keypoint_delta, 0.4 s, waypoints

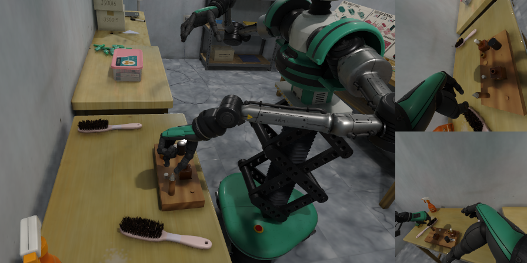R 41 255 941, 10 62 -78, -98 -6 -17, 96, tips 15 -12 123, 21 106 124, 4 106 125, -13 107 122, -28 104 102. L -19 472 526, -24 93 -29, 75 -1 -66, 10, tips 15 -29 124, 16 -64 125, 6 -43 74, -10 -40 66, -21 -39 60. Camera 614, 6 56 82, 100 -10 0

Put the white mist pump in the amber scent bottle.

R500500500 L504538507501502499495501506t500501500i500499500m500500500r500500500l500500501
